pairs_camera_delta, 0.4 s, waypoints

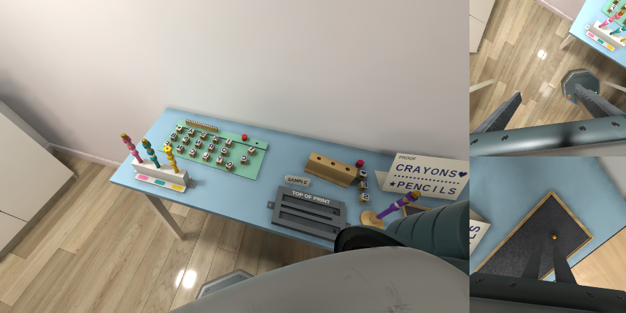R 830 245 515, -1 60 80, 37 75 -55, 25. L -557 65 279, 0 61 80, 94 -28 21, 128. Base. Camera 652, 0 -60 -80

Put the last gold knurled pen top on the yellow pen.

R: position x=+22 y=+35 z=+27 rotation rx=-0.1 ry=+0.9 rz=+0.0 | L: position x=+0 y=+0 z=+0 | base forward=+0 left=+0 turn_left=+0.0
